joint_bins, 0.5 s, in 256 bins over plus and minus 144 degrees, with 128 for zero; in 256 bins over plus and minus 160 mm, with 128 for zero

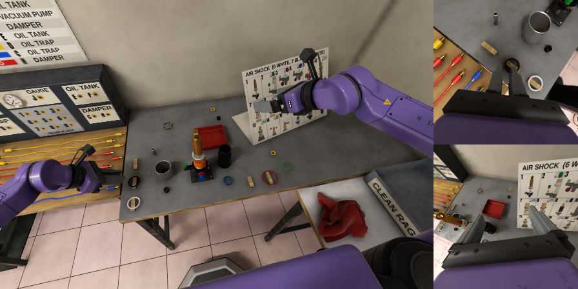R joints 86 89 105 131 64 57 7, 517 -266 288, 71 34 -62, 43 -90 0, 94. L joints 45 76 118 111 83 54 -53, 497 248 61, 30 -54 -79, -88 -48 -1, 18. Torso joints 763. Base. Camera 123 -16 651, 59 -13 -80, -22 -98 0

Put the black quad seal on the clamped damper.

128 128 128 128 128 128 128 255 126 123 129 126 123 128 131 41 128 128 128 128
